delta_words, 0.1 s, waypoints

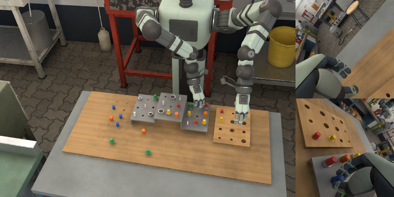R 170 1185 1110, -4 100 -2, 29 0 -96, 10, tips 13 25 105, 20 48 105, 5 48 106, -8 35 50. L 304 1050 895, -1 100 0, 14 0 99, 26, tips 12 -19 104, 20 -58 105, 5 -59 105, -8 -34 55. Base. Camera 2103, -5 71 70, 100 7 0

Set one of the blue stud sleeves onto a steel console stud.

R right 1 up 5 tipright 1 open 8t500495500i500506500m500506500r500500500 L right 1 open 1t500500500i500499500m500501500r500500500 B500500500
